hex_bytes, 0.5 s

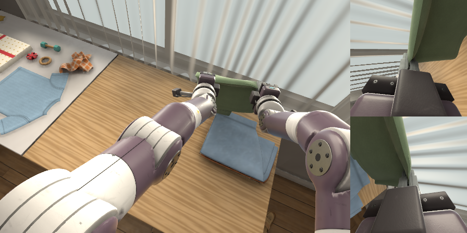R 333 539 493, 19 37 91, 7 -93 36, 8. L 140 541 533, 19 38 91, -7 93 -37, 8. Base. Camera 847, 4 83 55, 100 -5 0

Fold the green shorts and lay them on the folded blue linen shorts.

66B8418287E275483DF4699E78C8AE8388A5851F2E800800800
